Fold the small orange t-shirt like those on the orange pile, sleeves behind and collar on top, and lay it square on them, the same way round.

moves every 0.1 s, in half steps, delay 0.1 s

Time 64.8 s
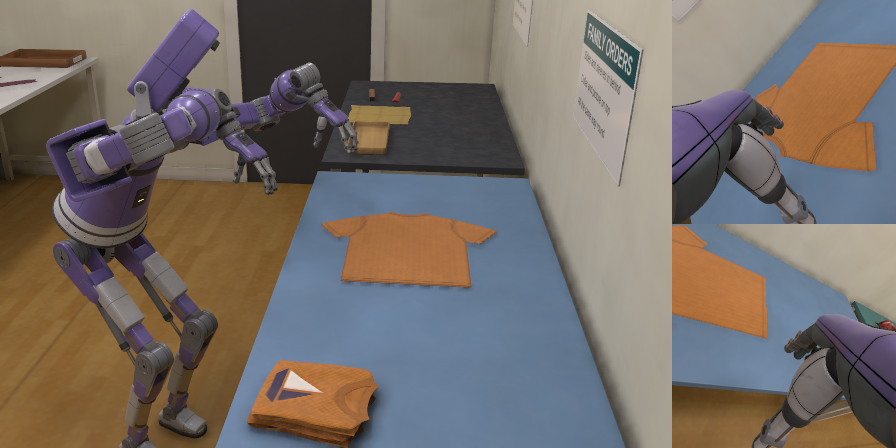C525 R448672689500600500587500450096t515488623i521606624m504606625r487607622e398623631 L498674766500600500413500550096t515512623i521394624m504394625r487393622e440667828

hold
R501498498
R501494494498502499500
R501486487498504499500
R503478479497504496500
R503470470495506496500
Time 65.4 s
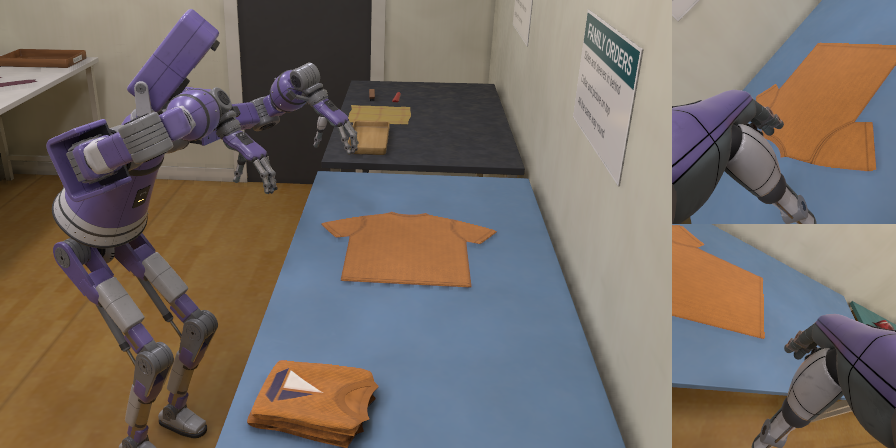C525 R449671687500600499586499449096t515488623i521606624m504606625r487607622e397622631 L498674766500600500413500550096t515512623i521394624m504394625r487393622e440667828

R503464464495508496500
R506456459495510496500
R507450452494512495500
R507446446492514494500
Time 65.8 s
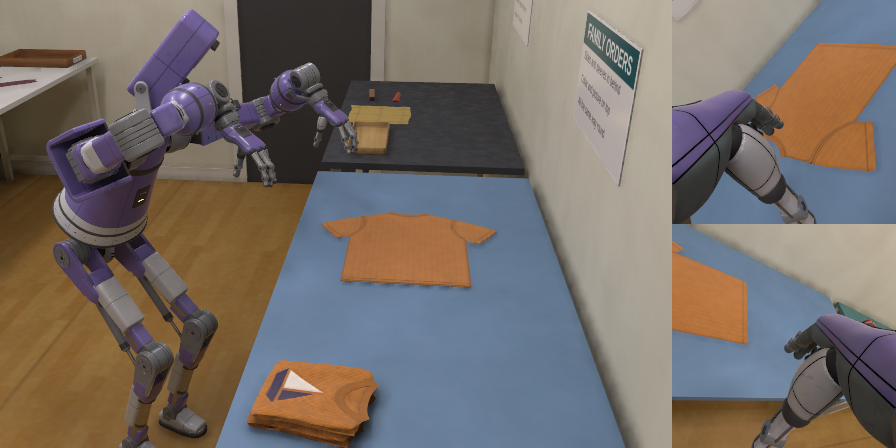C525 R450663680503600496583495444096t515488623i521606624m504606625r487607622e393620628 L498674766500600500413500550096t515512623i521394624m504394625r487393622e440667828

R508442444490514493500
R508438440491514491500
R509432434491516491500
R510430432491516491500
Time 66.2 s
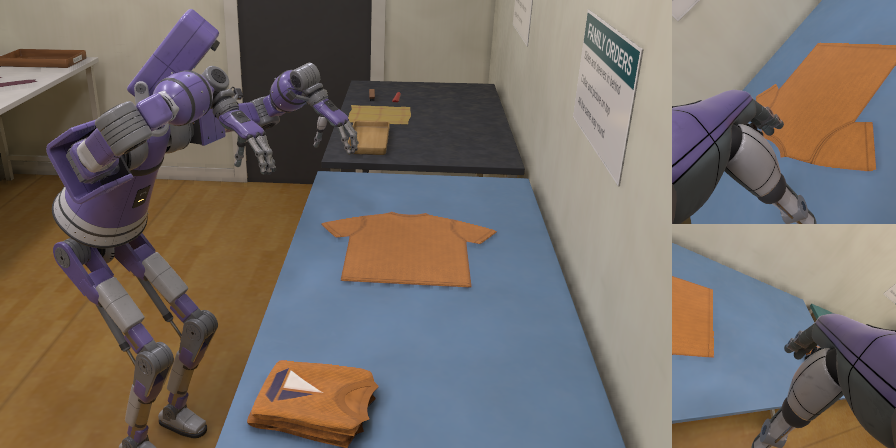C525 R451653669507599490577488437096t515488623i521606624m504606625r487607622e387616626 L498674766500600500413500550096t515512623i521394624m504394625r487393622e440667828

R510430432488518492500
R511428430489518490500
R511428430491516491500
R510426427489518490500e477474507
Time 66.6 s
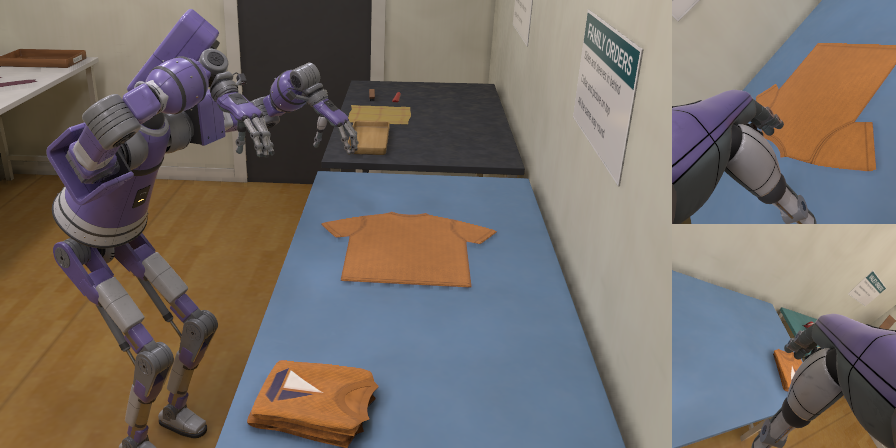C525 R454636653512597481567478429096t515488623i521606624m504606625r487607622e381612626 L498674766500600500413500550096t515512623i521394624m504394625r487393622e440667828

R510426427489518490500
R510428432489516490500
R512430433489516490500
R511434434488516492500
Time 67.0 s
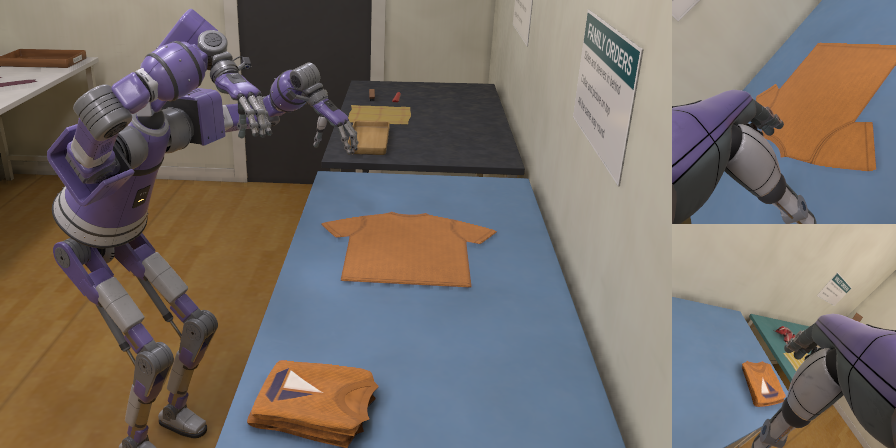C525 R456620637515595473555469423096t515488623i521606624m504606625r487607622e377607627 L498674766500600500413500550096t515512623i521394624m504394625r487393622e440667828

R509436438490516493500
R508440444491514491500
R507446446491514491500
R508450451492512494500
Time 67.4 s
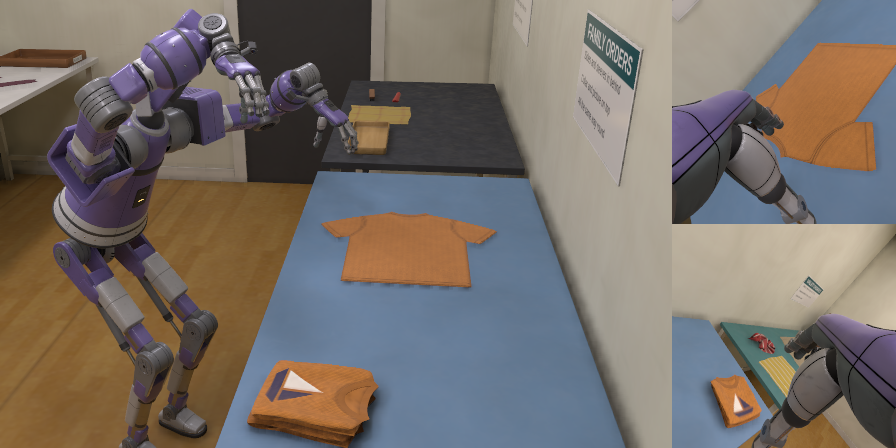C525 R458606624517592465545461419096t515488623i521606624m504606625r487607622e377604630 L498674766500600500413500550096t515512623i521394624m504394625r487393622e440667828

R507456457494510495500
R506462463494508495500
R505468471494508495500
R504476478e513502506
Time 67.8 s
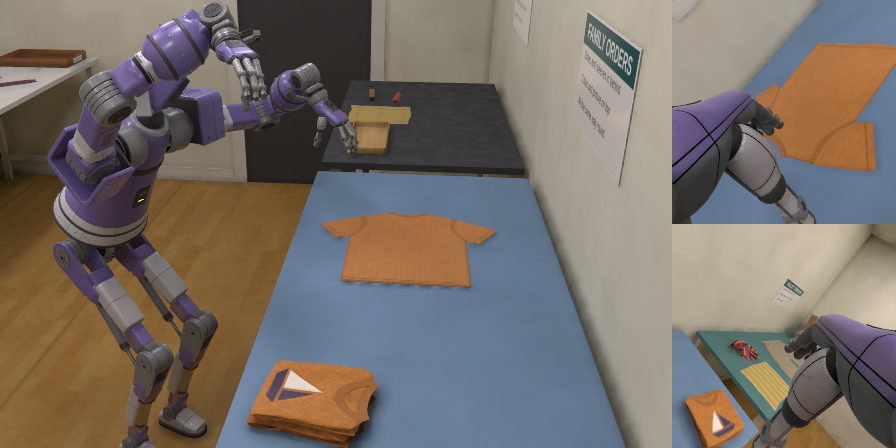C525 R460596614517590459536456418096t515488623i521606624m504606625r487607622e379601634 L498674766500600500413500550096t515512623i521394624m504394625r487393622e440667828

R502486486496504498500e513508501
R502494492
hold
hold
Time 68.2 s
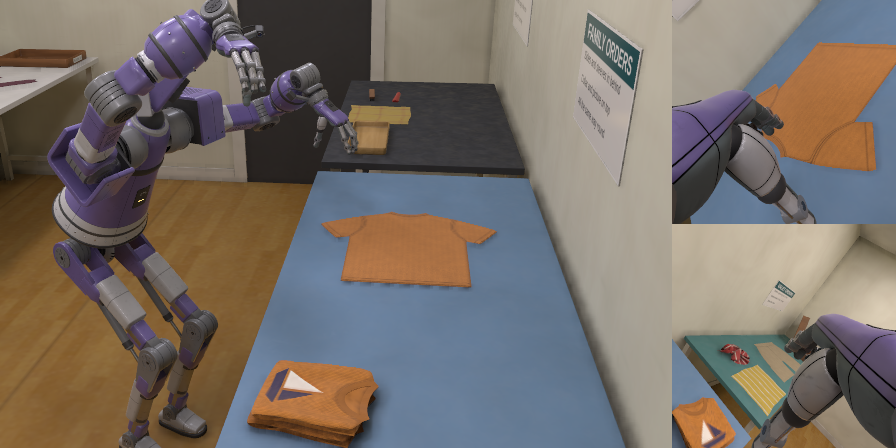C525 R460593610517588456533453418096t515488623i521606624m504606625r487607622e382602635 L498674766500600500413500550096t515512623i521394624m504394625r487393622e440667828

hold
hold
B504500503
B513501512
B525502523
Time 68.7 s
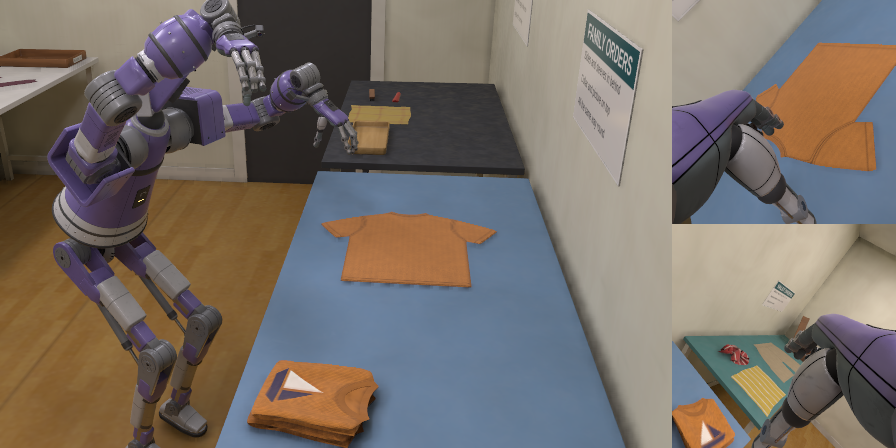C525 R460592610517588456533453418096t515488623i521606624m504606625r487607622e382602635 L498674767500600500413500550096t515512623i521394624m504394625r487393622e440667828

B538503535
B549504544
B557505551
B561506556
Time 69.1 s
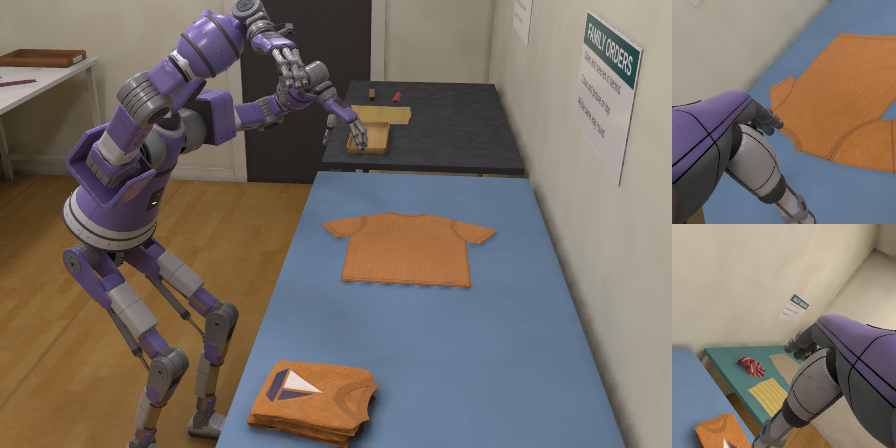C525 R485592615521588458541453422096t515488623i521606624m504606625r487607622e404602632 L508674774500600500409500542096t515512623i521394624m504394625r487393622e444667830

B564507559
B564507559
B561506556
B556506552
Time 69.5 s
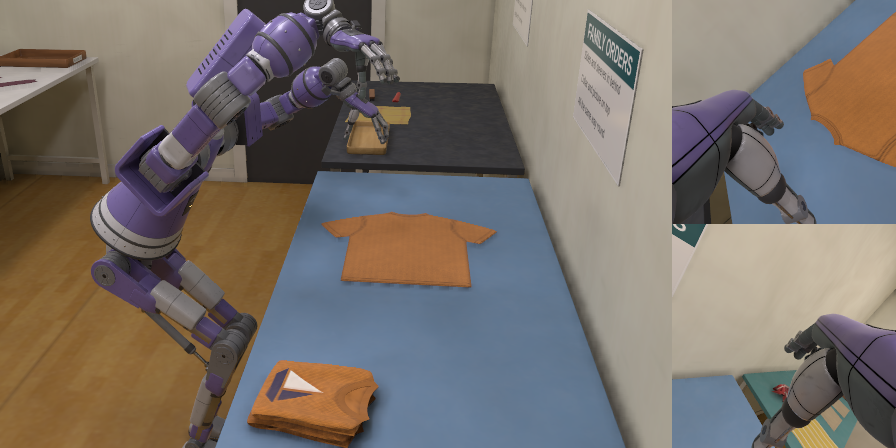C525 R529593628528588462554453430096t515488623i521606624m504606625r487607622e446602632 L524674789500600500403500525096t515512623i521394624m504394625r487393622e451667834

B548505544
R495498502501500498500 B538503535
B527502525
R495498497 B515501514
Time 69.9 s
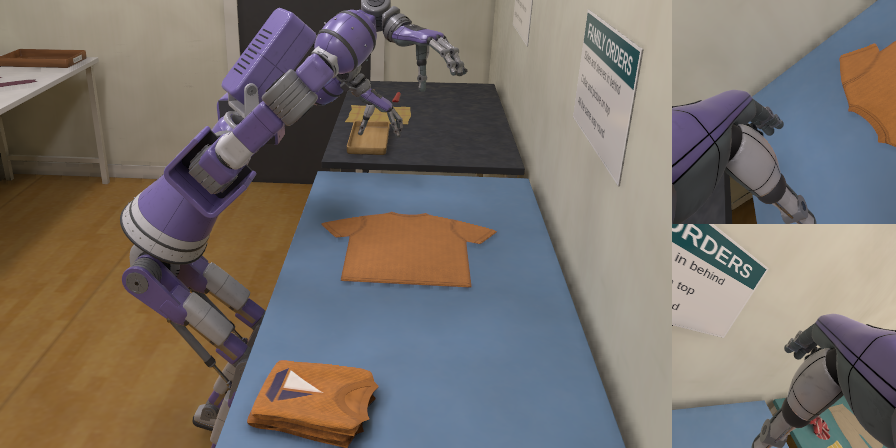C525 R561593645533588466562453438096t515488623i521606624m504606625r487607622e479602637 L535674804500600500401500512096t515512623i521394624m504394625r487393622e456667838

hold
hold
hold
hold
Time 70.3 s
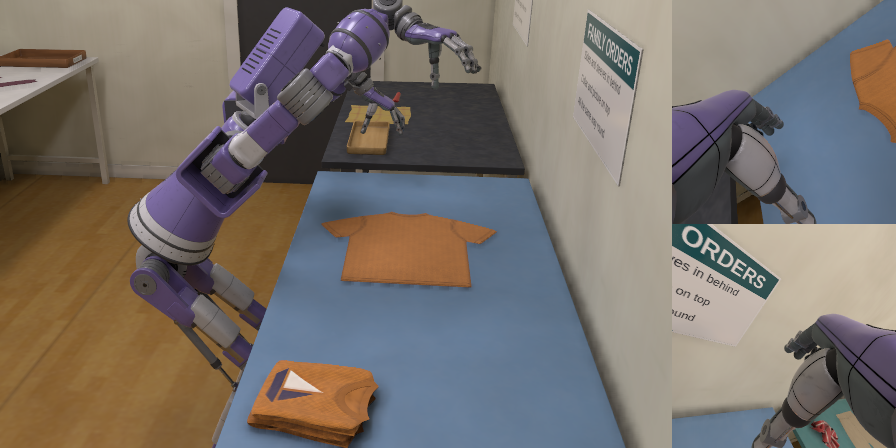C525 R566592648534588468564453439096t515488623i521606624m504606625r487607622e484602638 L536674806500600500400500510096t515512623i521394624m504394625r487393622e457667839

hold
hold
hold
hold
R502502501
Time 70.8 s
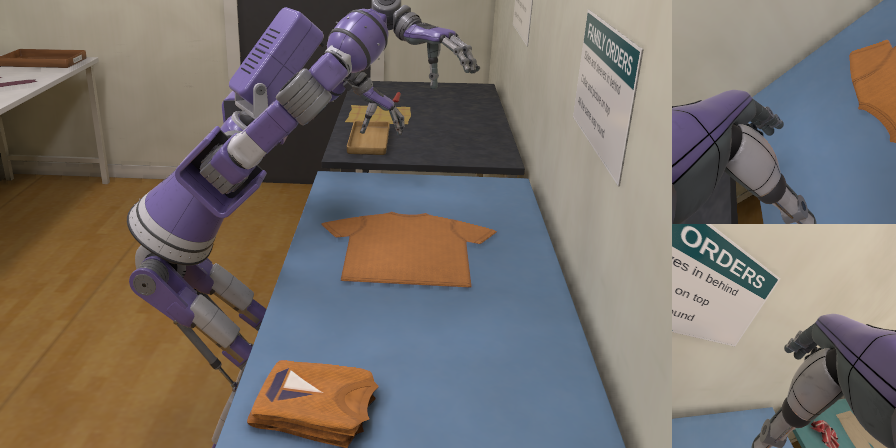C525 R566592648534588468564453439096t515488623i521606624m504606625r487607622e484602638 L536674806500600500400500510096t515512623i521394624m504394625r487393622e457667838

R505508504504498500500
R508516511511494501500
R514524518517490501500
R517532525522488501500e502508490
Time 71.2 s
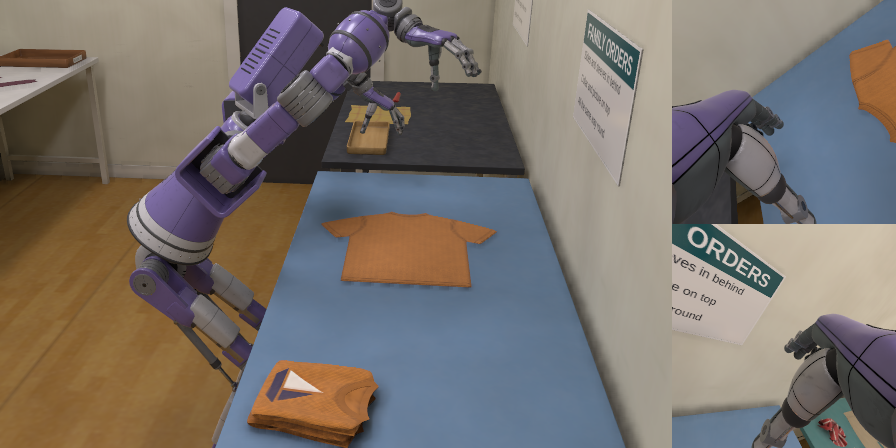C525 R568595650535590473566456438096t515488623i521606624m504606625r487607622e485603638 L536674806500600500400500510096t515512623i521394624m504394625r487393622e457667838

R518538533528486502500e501510487
R517544539534484503500e504516482
R516548545540482503500e507522479
R514550555548482505500e506524478
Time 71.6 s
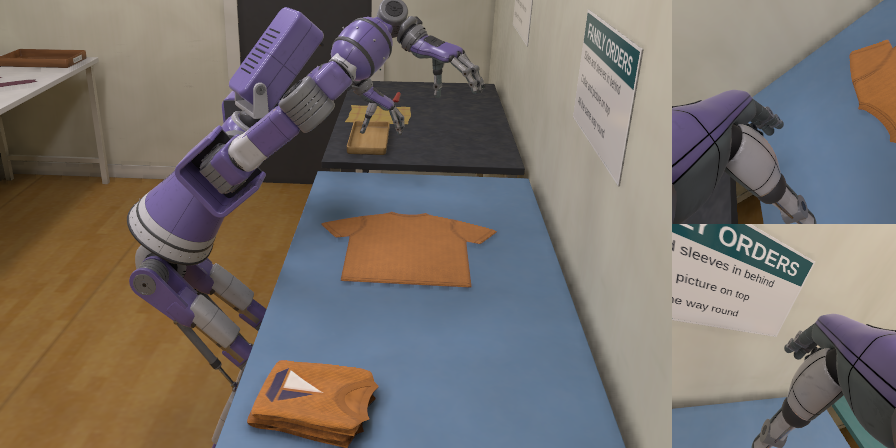C525 R571602657535593493572469438096t515488623i521606624m504606625r487607622e486605635 L536674806500600500400500510096t515512623i521394624m504394625r487393622e457667838

R509550561556482508500e506526477
R502546572564482510500e507530475
R494540574569484512500e506532472
R487532576574488517500e504536469
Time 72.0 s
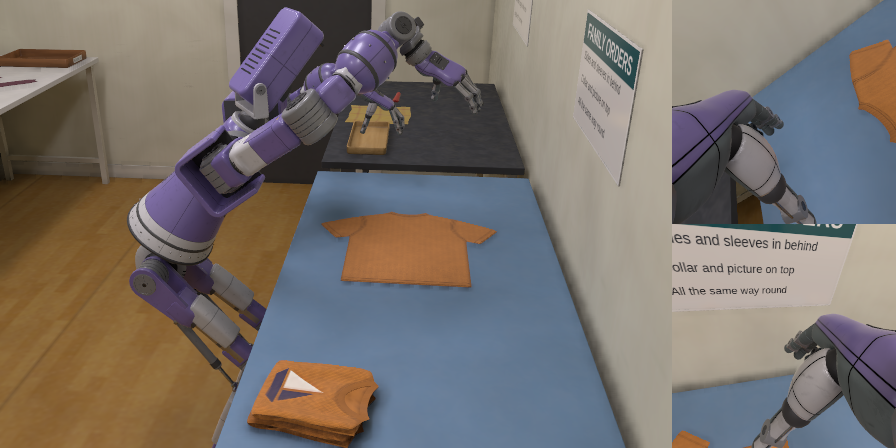C525 R572614674527587540582502442096t515488623i521606624m504606625r487607622e488611630 L536674806500600500400500510096t515512623i521394624m504394625r487393622e457667838

R480518577582490523500e505536469
R472504575588492528500e504540469
R465490565592494534500e499544464
R461474555597498543500e499548464
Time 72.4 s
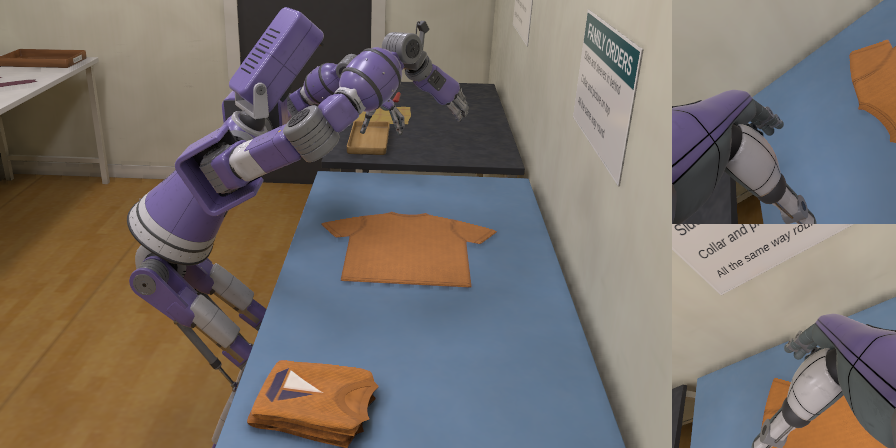C525 R567615692510551585580546463096t515488623i521606624m504606625r487607622e489618624 L536674806500600500400500510096t515512623i521394624m504394625r487393622e457667838

R462456540599500548500e496546465
R465444523600498555500e494546466
R470432508602498561500e495548469
R479424493605496564500e496552471
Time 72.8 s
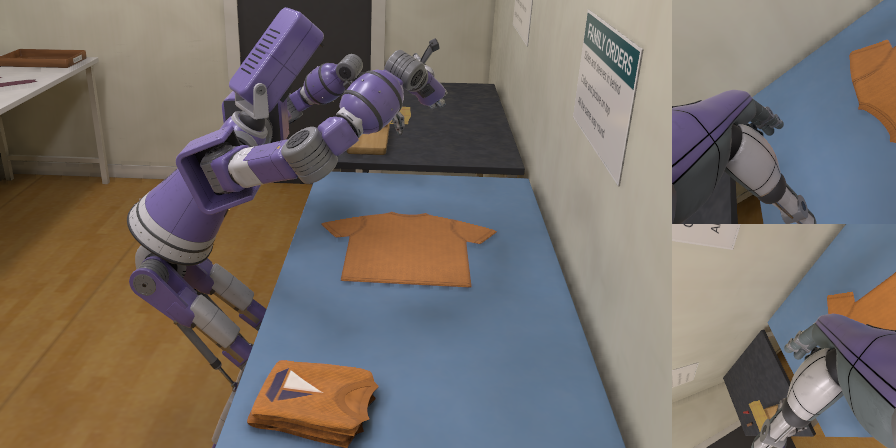C525 R559603700503483599555583512096t515488623i521606624m504606625r487607622e488628617 L536674806500600500400500510096t515512623i521394624m504394625r487393622e457667838

R492422479606494562500e495560473
R506424463606496561500e500560480
R524442447605500560500e501568483
R543468432600504564500e500566487
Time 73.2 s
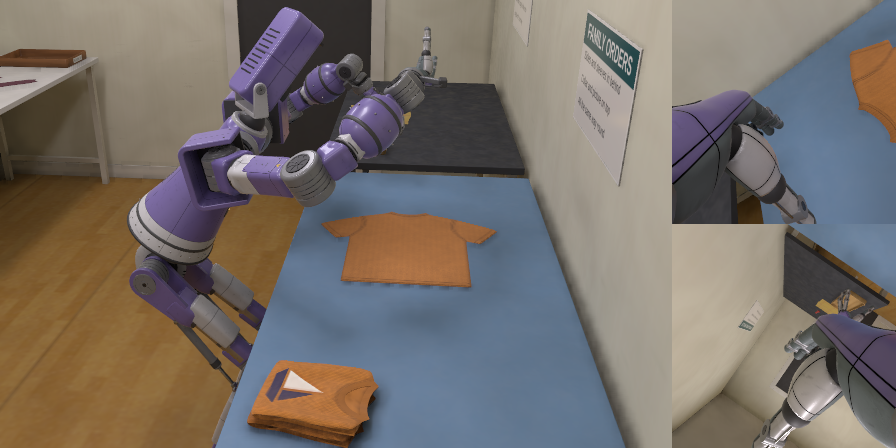C525 R559584693524425561517565574096t515488623i521606624m504606625r487607622e487639611 L536674806500600500400500510096t515512623i521394624m504394625r487393622e457667838

R556500422593508570500
R564538419585508577500
R564572424575508581500
R558608432568508587500e488564492
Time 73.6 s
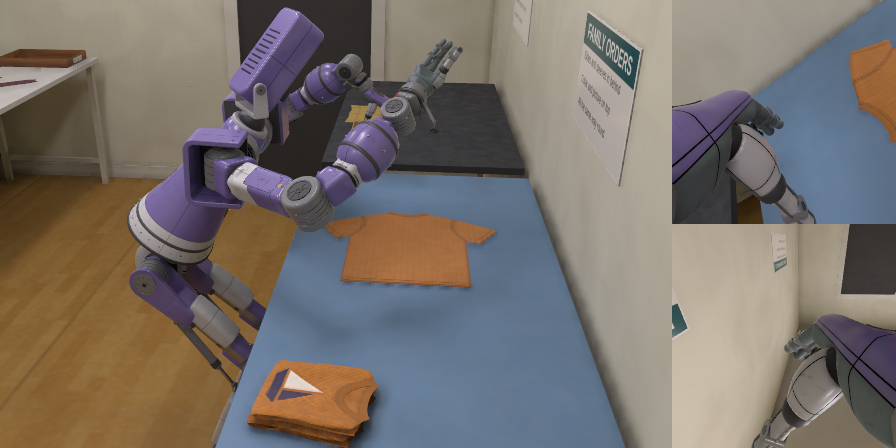C525 R573587675568427506502510599096t515488623i521606624m504606625r487607622e487653609 L536674806500600500400500510096t515512623i521394624m504394625r487393622e457667838

R545636446561506592500e485562493
R529658467551502594500e485558495
R505664485543500593500e481550493
R478672499535496591500e478550494
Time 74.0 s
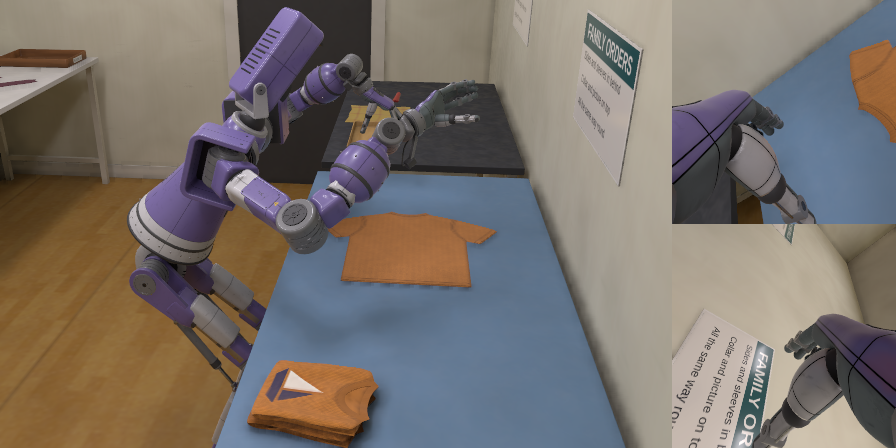C525 R582619664598489484512472595096t515488623i521606624m504606625r487607622e484665607 L536674806500600500400500510096t515512623i521394624m504394625r487393622e457667838

R454668509527494590500e475546493
R432660517519490586500e475540493
R415644522513488581500e476536495
R399630523508484577500e476534495
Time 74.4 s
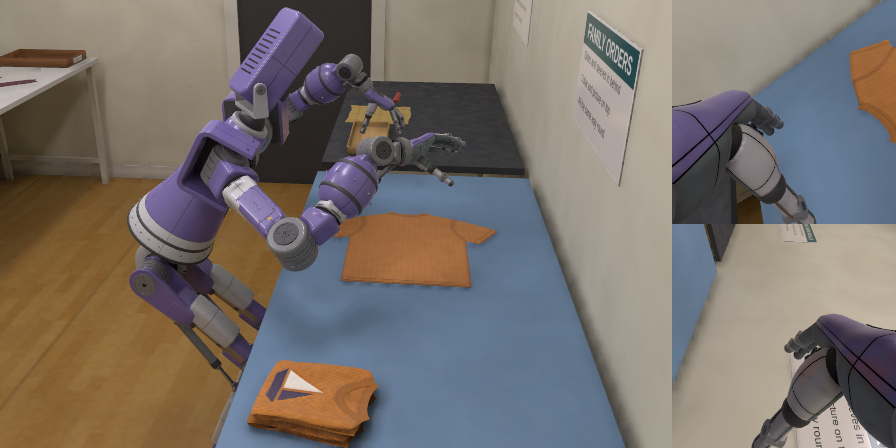C525 R570656667585552493527468591096t515488623i521606624m504606625r487607622e478675606 L536674806500600500400500510096t515512623i521394624m504394625r487393622e457667838

R389614521504482572500e476530495
R387594516500482566500e479526497
R387578511498480561500e479520497
R387566507494480555500e480524500
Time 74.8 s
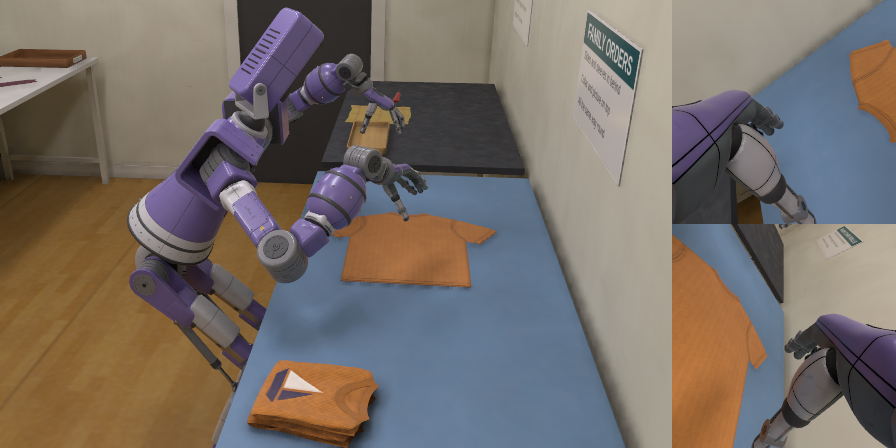C525 R548678671554584502529479593096t515488623i521606624m504606625r487607622e473682605 L536674806500600500400500510096t515512623i521394624m504394625r487393622e457667838

R396550500493480548500e483520499
R406538498494482541500e485514500
R417530494492484536500e486512498
R428522493493486530500e489510499
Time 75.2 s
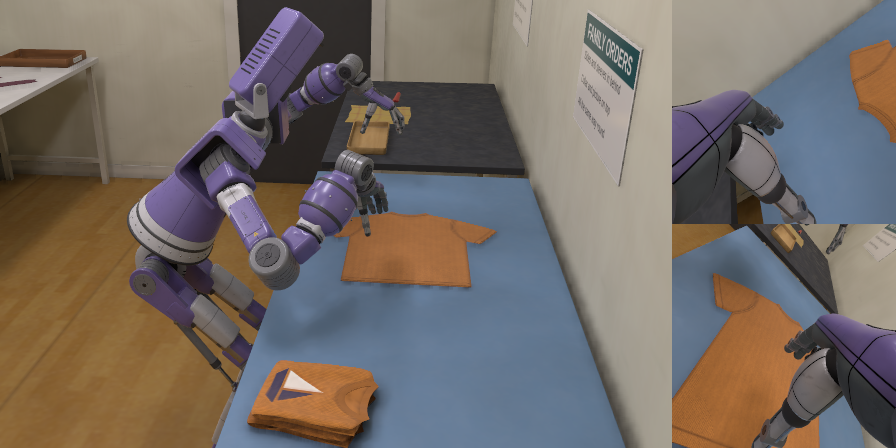C525 R522691671518598504519493598096t515488623i521606624m504606625r487607622e468686604 L536674806500600500400500510096t515512623i521394624m504394625r487393622e457667838

R442516493495486524500e491510500
R457510493496488518500e494506499
R472508494497492512500e496504500
R486504496
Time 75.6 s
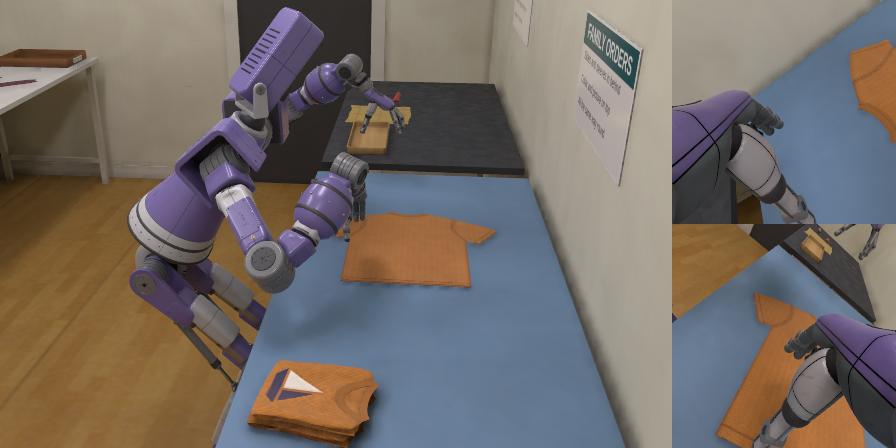C525 R509695670502600501511499599096t515488623i521606624m504606625r487607622e466688604 L536674806500600500400500510096t515512623i521394624m504394625r487393622e457667838

R496502500499500502500
hold
R500500500
hold
Lr500501500
L499502497500502500500
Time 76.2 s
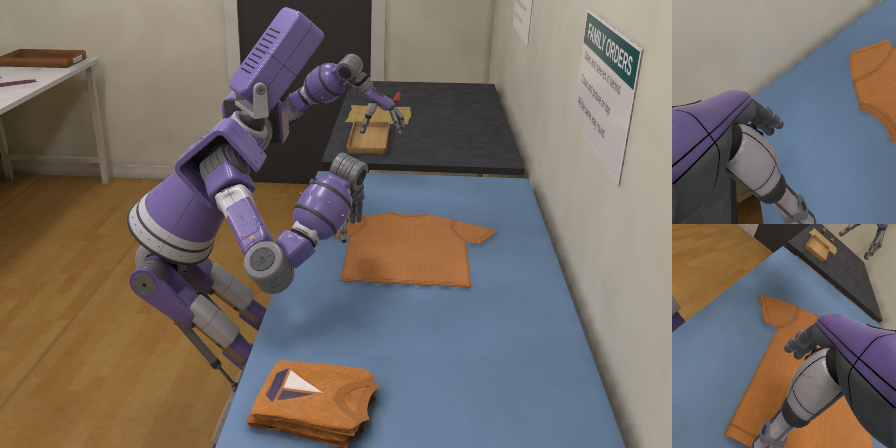C525 R508695669500600500510500599096t515488623i521606624m504606625r487607622e465689604 L536674806500600500400500510096t515512623i521394624m504394625r487393622e457667838

Rr500499500 L496504494500504500500r500501500
R500502500t500505501i500497501m500498500 L493506490500508500500t500495501i500503501m500502500
R500504500t500502501i500498501r500498500 L490508484500510500500t500498501i500502501r500502500
R500506500t500507502i500495501m500496500r500498500 L488512479500514500500t500493502i500505502m500504500
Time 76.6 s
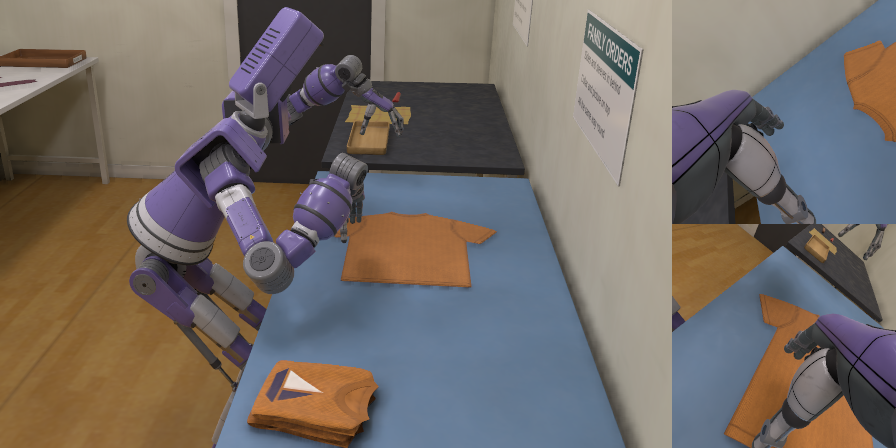C525 R508696669500600500510500599096t515491624i521604625m504605625r488606622e465689604 L535675805500600500401500514096t515509624i521396625m504395625r487394622e457668838

R500508500t500501500i500498500r500498500 L485516475500518500500t500499500i500502500r500502500
R500508500t500504501m500499500r500498500 L482518472500522500500t500496501i500501500m500501500r500502500
R500508500t500509502i500501500m500499501r500496500 L480520467500524500500t500499500i500501500m500502500r500503500
R499510502t500501500i500502499m500497500 L478522461500526500500t500497500r500503500
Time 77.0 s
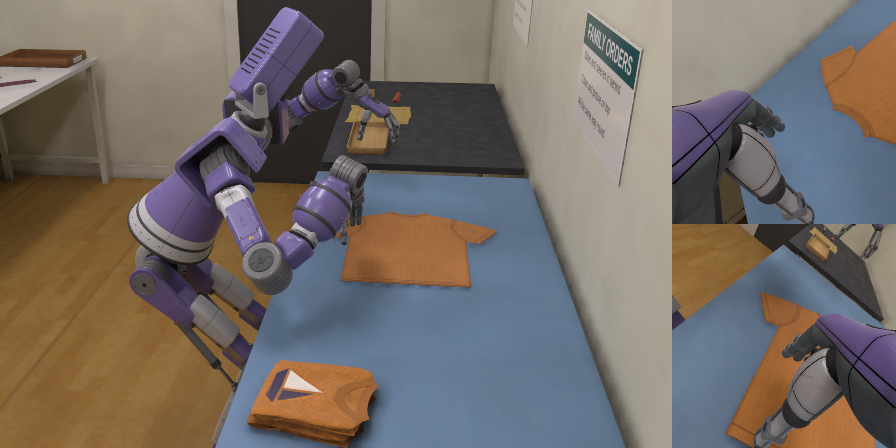C525 R508697669500600500510500599092t515494625i521598627m504602625r488603622e464689604 L532678800500600500403500525093t515506625i521399625m504398625r488397622e457673837

R499512502t500506501i500502500m500497500r500496500 L477524460500528500500t500491501i500506501m500504500r500504500
R500512500t500496499i500504499m500499500r500498500 L474526457499530502500t500499500i500503500m500504500
R500512500t500500499i500497499m500495500r500495500 L473528454499532502500t500492501i500505501r500505500
R500512500i500497500 L471530453500534500500t500502499i500499499m500502500r500502500
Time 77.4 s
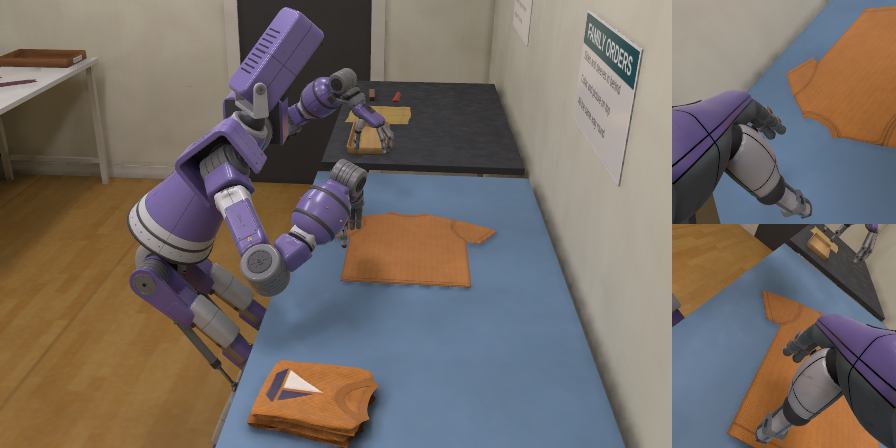C525 R508700670500600500510500599088t515498625i521601626m504600626r488599622e463690603 L527683790500600500412500547083t515501625i521404626m504402625r488402622e456678836

R500514500t500502499i500497499r500495500 L472530452500534500500t500500499i500502499m500505500r500505500
R500514500t500503500i500497500m500495500 L470530451499534502500t500501499m500505500r500504500
R500514500t500504500i500496500m500495500r500495500 L469530448499536502500t500497500i500504500m500505500r500505500
R499514502t500504500i500495500m500495500 L469530448498538499500t500496500i500506500m500505500r500504500
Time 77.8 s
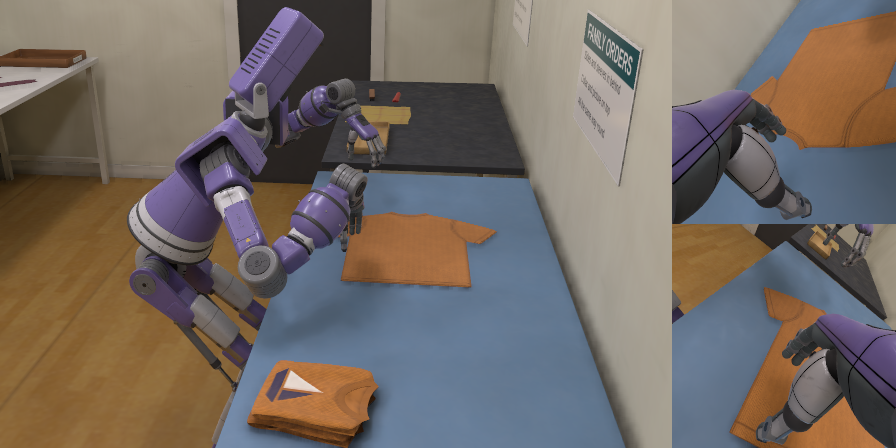C525 R508702670500600500510500599079t515500625i521595626m504593625r488593622e461691603 L520690780500600500427500568078t515499625i521406625m504407625r488407622e456683834

R499514502t500504500i500496500m500495500r500495500 L467532447498538499500t500494500m500502500r500505500
R500514500t500504500i500496500m500495500r500496500 L469532448499536502500t500480500i500511501m500506500r500504500
R500514500t500504500i500496500m500495500r500495500 L469532448500536500500t500498500i500503500r500504500
R500514500t500504500i500496500m500496500 L469530448500536500500t500499500i500503500m500505500r500504500
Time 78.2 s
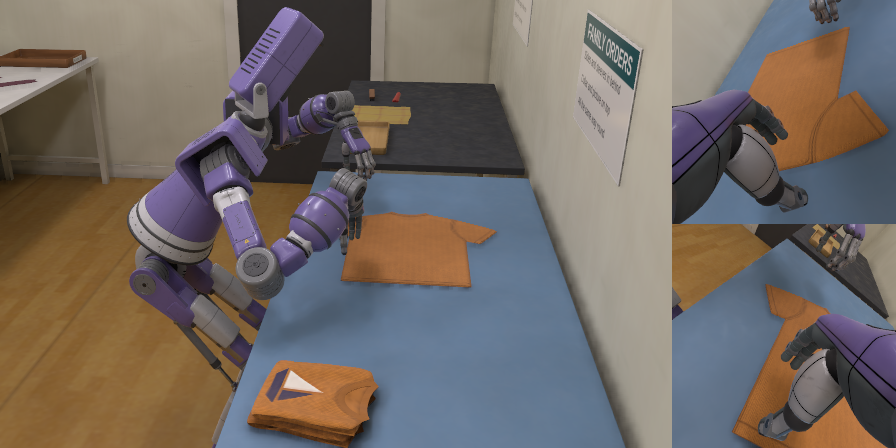C525 R508706670500600500510500599068t515505625i521590626m504587625r488587622e460692603 L514697768500600500448500586058t515487625i521416626m504413625r488413622e456685833

R500514500t500504500i500496500m500495500r500495500 L471530449500536500500t500495499i500503499r500505500
R502512501t500504500i500496500 L471530453500534500500t501479497i500511499m500505499e519512491
R500512500t500504500i500496500m500495500r500495500 L473528454497532501500t500499500i500503500m500504500r500504500e522520486
R499512502t500504500i500495500 L472526456497530501500t500503500i500501500m500501500r500503500
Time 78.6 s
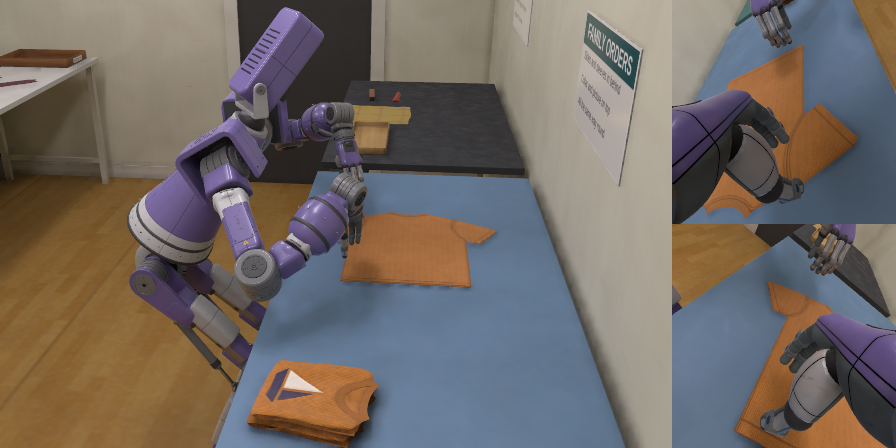C525 R508708670500600500510500599058t515510625i521584626m504582625r488582622e459693604 L507703758500600501472500596041t516477624i521423625m504418625r488418622e459686832

R499512502t500504500i500495500m500496500r500496500 L474524457500530500500t499507501i500500501m500502501
R500510500t500504500i500495500 L478522461500528500500t500499500i500501500m499500500r500503500
R500510500t500504500i500495500m500497500r500497500 L481522465500526500500t500491499i500505500m500502500r500504500
R500508500t500504500 L481520469500522500500t500499500i500502500m500504500
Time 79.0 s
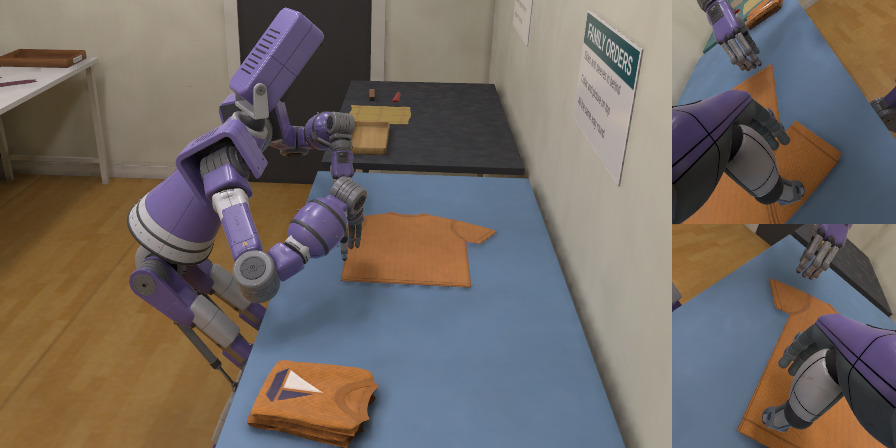C525 R508711670500600500510500599048t515514625i521578626m504577625r488577622e458694604 L502708749500600500493500600046t515482624i521423625m504420625r488421622e465690829

R500508500t500507499i500496499m500497499r500498500 L482516472500518500500t500495500i500504500m500503500r500503500
R500506500t500501500i500498500m500499500 L486514478500516500500t501489498i500508499m500505499
R500504500t500504500i500497500m500498500 L491510482500512500500t500502500i500501500m500503500
R500504500t500508499i500495500m500497500 L492508488499508502500i500498500
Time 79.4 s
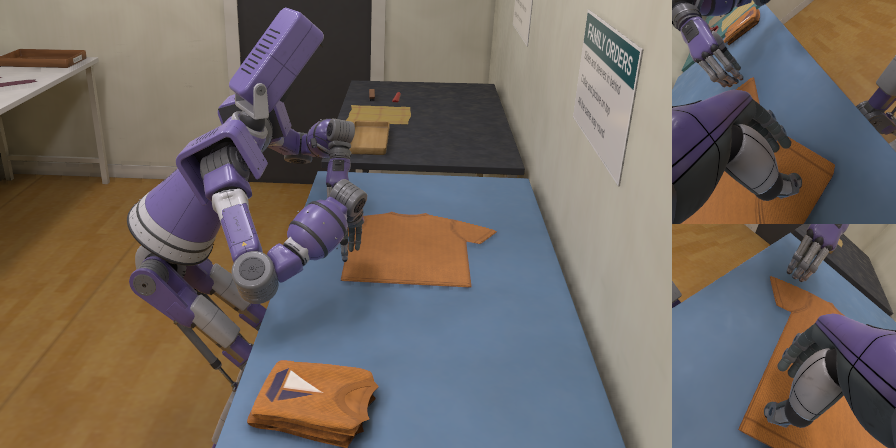C525 R508712670500600500510500599041t515519624i521574625m504575625r488575622e457695604 L499712744500600501506499600031t516473623i521430625m504424625r488425622e469695824

Rt499500500i501500500m499500500 L494504493497506501500t499508501
Rt500497500m500501500 L497502496
Ri500503500 L500500500500500500500
Rt500498500 L500500500
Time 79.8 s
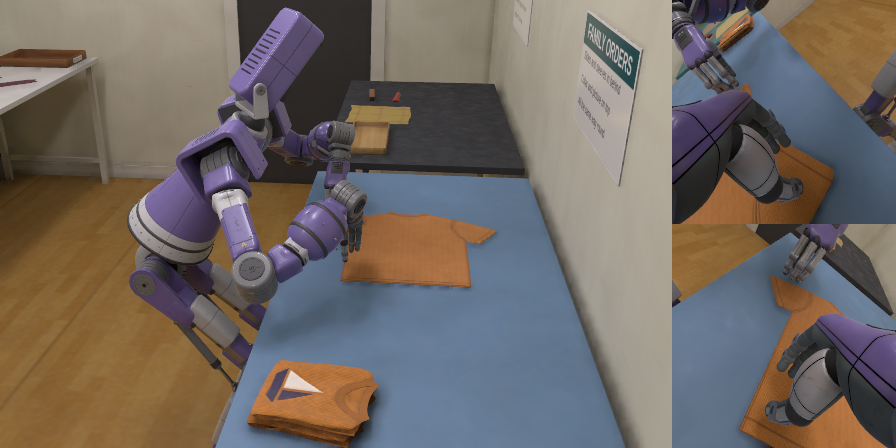C525 R508713670500600500510500599037t515521624i521573625m504574625r488575622e457695604 L498713742500600500510500599040t515480624i521426625m504425625r488425622e470696823

hold
hold
R500504500 L500504500
R500508500 L500510500
R500516500 L501516498
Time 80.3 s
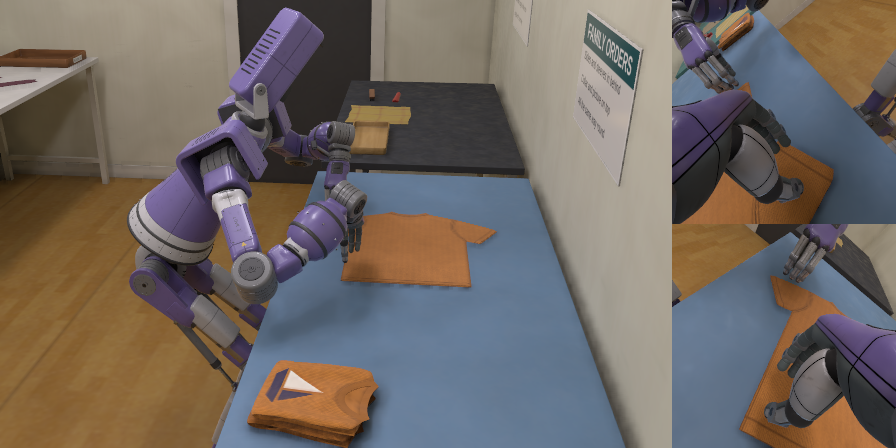C525 R508713670500600500510500599040t515519624i521574625m504574625r488575622e457695604 L498713742500600500510500600040t515481624i521426625m504425625r488425622e470696823

R503522499 L503522499
R503526499 L503526499
R503528499 L501528498
R503526499499498502500 L501526498
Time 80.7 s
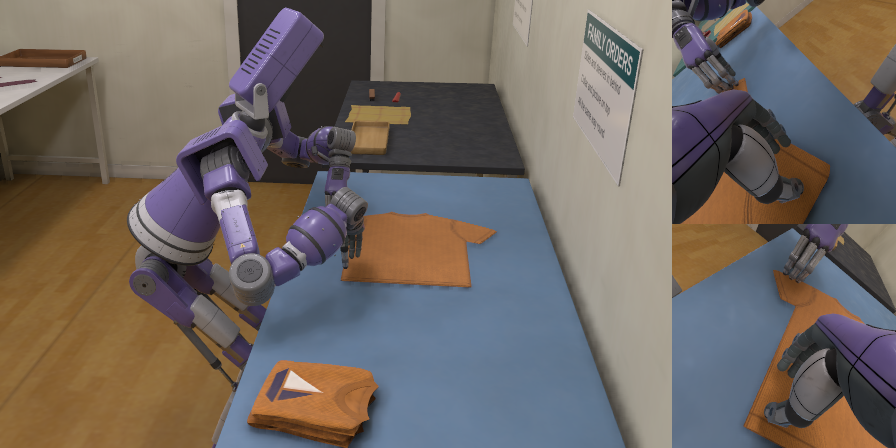C525 R508718670500600500510500599040t515519624i521574625m504574625r488575622e455696604 L498718742500600500510500600040t515481624i521426625m504425625r488425622e468698823

R501524498 L501522498
R500518500500500500500 L503518499
R500512500 L501512498
hold
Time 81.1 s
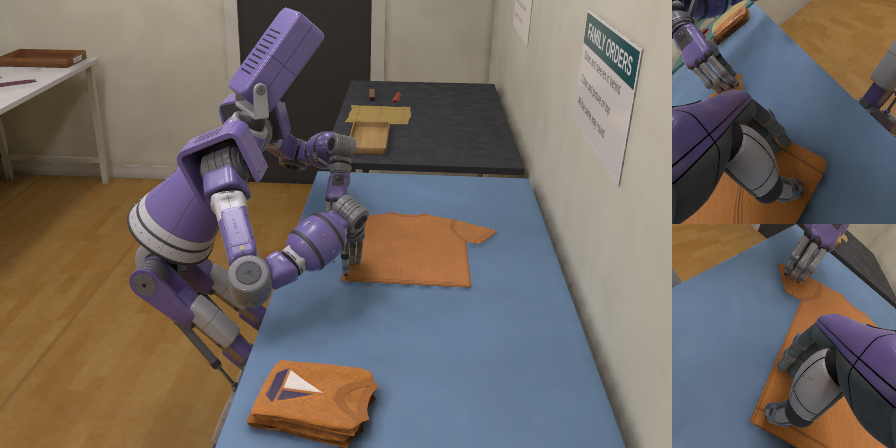C525 R508722670499600500510500600040t515519624i521574625m504574625r488575622e454698605 L499723741500600500510500600040t515481624i521426625m504425625r488425622e466699823

L500502500
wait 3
R500502500 L500502500
R500506500 L500504500
R500508500 L500506500
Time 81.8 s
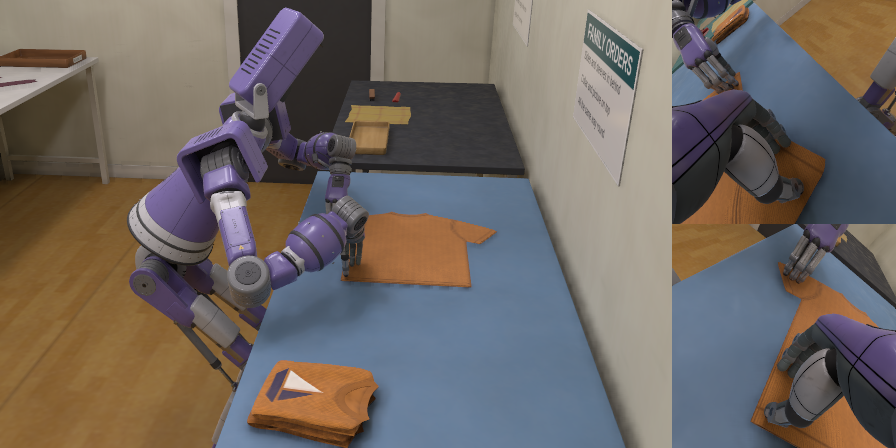C525 R508723670500600500510500600040t515519624i521574625m504574625r488575622e453698605 L498723741500600500510500600040t515481624i521426625m504425625r488425622e465699822

R500506500 L500506500
R500506500 L500506500
R500506500 L500504500
R500506500 L500506500
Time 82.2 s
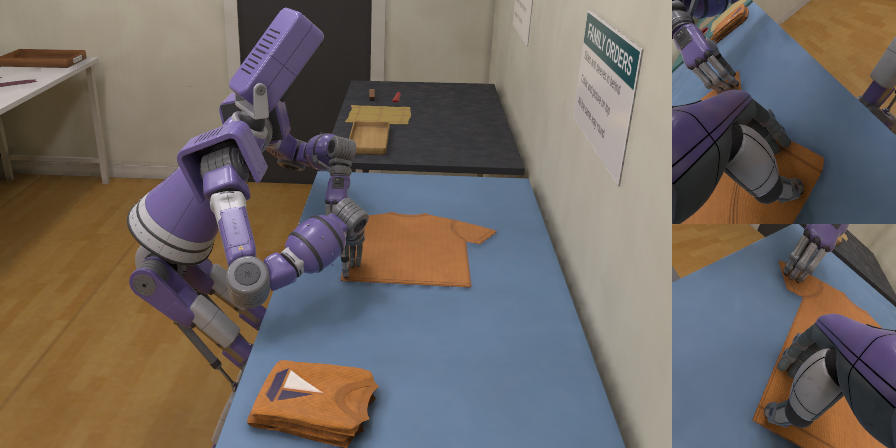C525 R508724670500600500510500600040t515519624i521574625m504574625r488575622e453698605 L498724741500600500510500600040t515481624i521426625m504426625r488425622e465700822

hold
R501506498
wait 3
Rm499501501
hold
Li500499500
Li500499501
Rt500502500i500498500m500499500r500498500 Lt500498500i500501500m500501500r500502500
R502506501t500508499i500496500m500498500r500494500 Lt501492499i500503500m500502500r500506500
Rt501517497i500491499m500495499 L502504501t501485497i500508498m500504499
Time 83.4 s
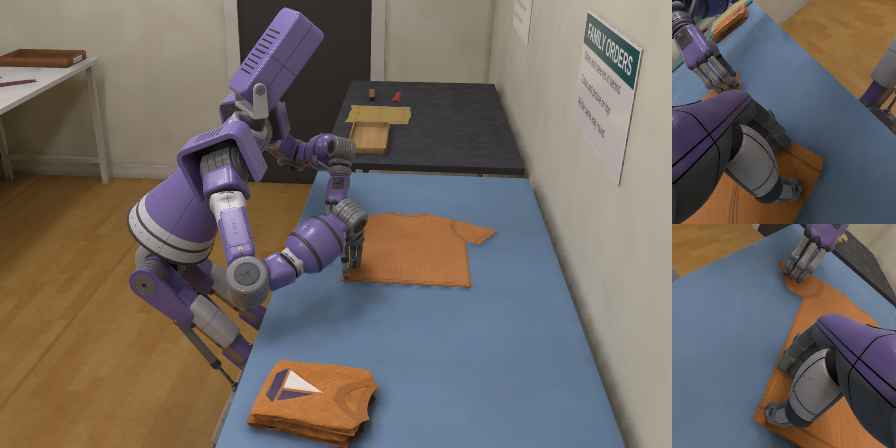C525 R508724670500600500510500600040t515519624i521574625m504574625r488575622e453698605 L498724741500600500510500600040t515481624i521426625m504426625r488425622e465700822

Rt502522495i500488498m500493499r500495500 Lt502481496i500510498m500505499
R500504500m500494499r500496500 Lt501485496i500509498m500506499r500503500
Rt500506499m500496500r500495500 L499504502t500492499r500503500
R499504502t499497502i500499500r500495500 L499504502t499501501i500502500r500504500
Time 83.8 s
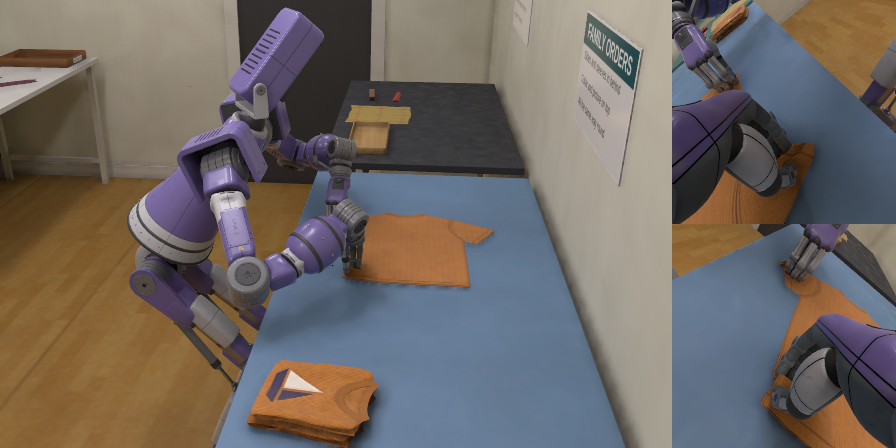C525 R509725670500600500510500600010t517540620i521563624m504567624r488568622e453699605 L499725741500600500510500600014t516462621i521436623m504431624r488431622e465700822

Rt499494503m500499501r500495500 Lt499505502i500499501m500501501r500504500
R500506500t499494502i500501501 L500504500t499506502r500504500
Rt499495501i500502501r500497500 Lt500506502i500498501
Rt500496501 L499506502
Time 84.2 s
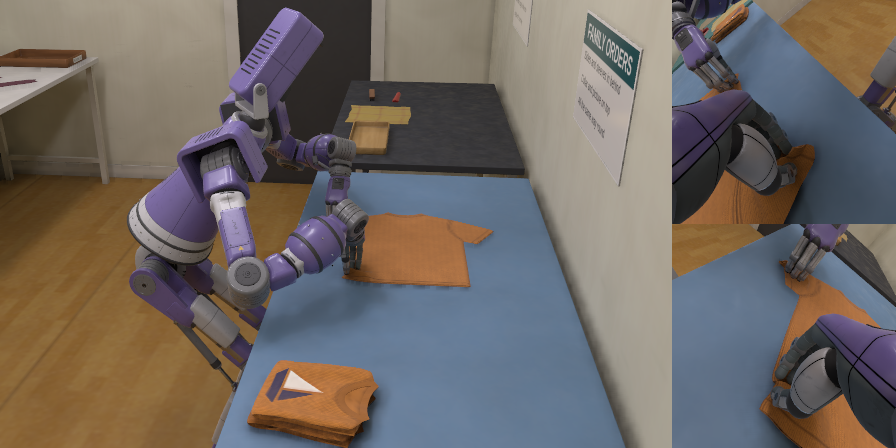C525 R508725670500600500510500600012t516536622i521561624m504564624r488562622e453699605 L499725741500600499510501600014t515464622i521438623m504434624r488436622e464700823

R500506500t500495501i500503501m500501501r500501500 Lt500505501i500497501r500499500
Rt500493502i500506502m500503502r500506500 L501506503t500507502i500495502m500498501r500496500
R500504500t499491502i500507502m500505502r500508500 Lt500508502i500494502m500497501r500494500
R500506500t499491501i500507501r500507500 Lt500508501
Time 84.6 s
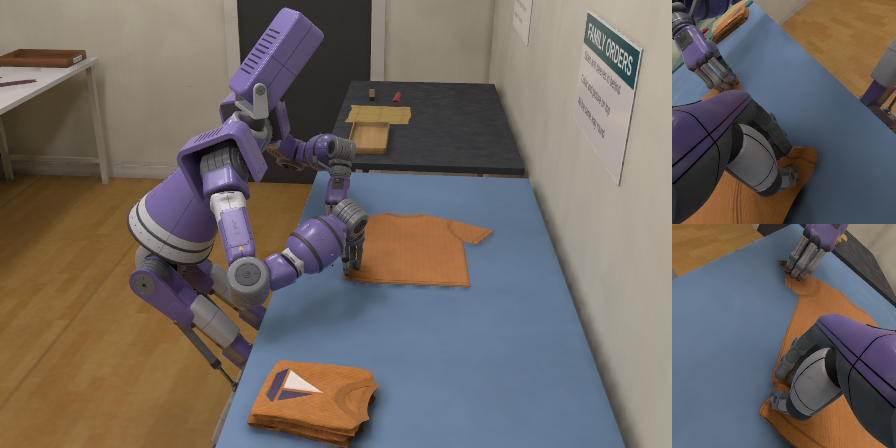C525 R508725670500600500510500600016t515533623i521562624m504564624r488563622e453699605 L499725742500600499510501600018t515468623i521437624m504434624r488436622e464700823

Rt500493501i501506501m500505501 L499506502t500508501i500494501
R500506500t500494501i501506501 Lt500507501m500498501
Rm500504501 L500504500t500506501i501494501
Rt500499501i500502501m500502501r500497500 Lt500501501i501498501m500501501r500501500
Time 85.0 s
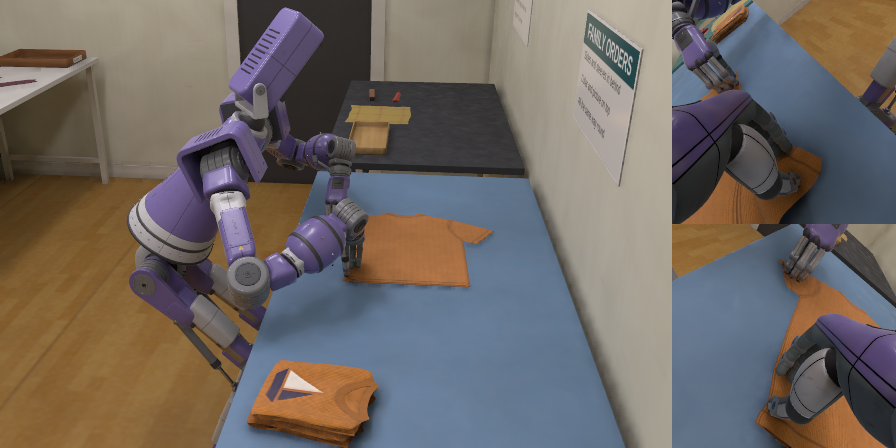C525 R508725670500600500510500600028t515525624i521568625m504568625r488570622e453699605 L498724742500600499510500600027t515474624i521433625m504432625r488431622e464699823

R500506500t501506499i500497499m500499500r500493500 L502506501t501494499i500502500m500501500r500506500
Rt501513497i500493498m500497499 Lt501486497i500507499m500503499
Rt502517496i500491498m500495499 Lt502482495i499510497m500504498
R500504500t501515496i499492498 L499504502t501486496m500504499r500502500
